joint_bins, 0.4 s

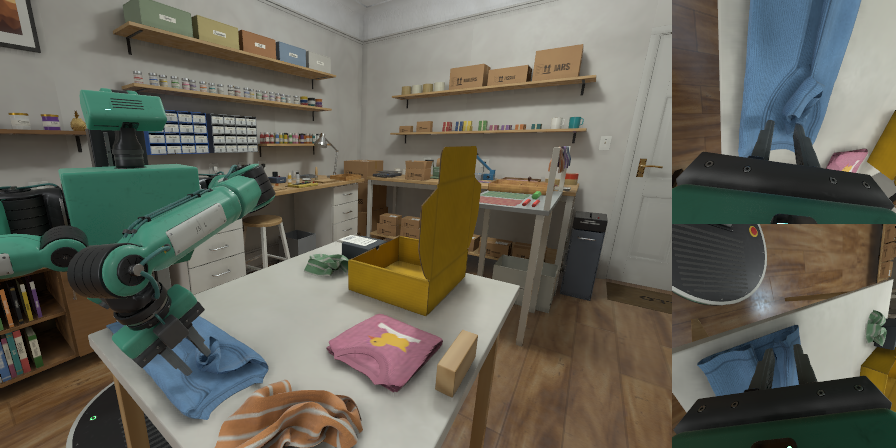R joints 87 51 -92 138 -84 51 -107, 361 -52 46, -10 62 -78, -14 77 62, 27. L joints 101 -9 -109 54 102 -104 68, 649 -48 51, -8 43 -90, -15 89 43, 28. Torso joints 474. Base. Camera 1152 -174 401, -72 64 -25, 66 75 0

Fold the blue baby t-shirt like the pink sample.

148 132 131 129 146 146 134 70 135 137 140 139 130 137 127 73 128 128 128 128
